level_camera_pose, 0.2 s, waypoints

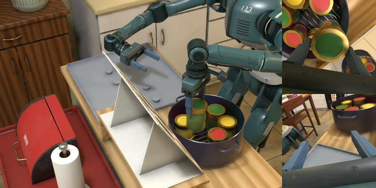R -7 974 1512, 81 20 -55, -56 -1 -83, 88. L 140 899 1130, -1 100 -1, -58 -1 -81, 71. Base. Camera 1141, -3 60 80, 100 5 0
R498743628581520445444499417088 L535725533499600499442499419071 B500500500

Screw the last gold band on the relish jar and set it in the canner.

R498744628581520445444500417088 L535735533499600500440499420058 B500501500
